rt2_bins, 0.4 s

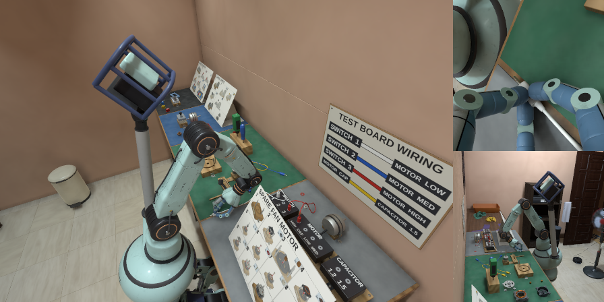R 188 77 16, -73 0 -68, 68 0 -73, 5, tips 0 -9 142, 11 2 143, -12 3 143. Base. Camera 101 -639 899, 18 78 -59, 95 -29 -9

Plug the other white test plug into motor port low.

0 128 128 141 128 128 128 255 128 128 128 128 128 128 128 128 128 128 128 128
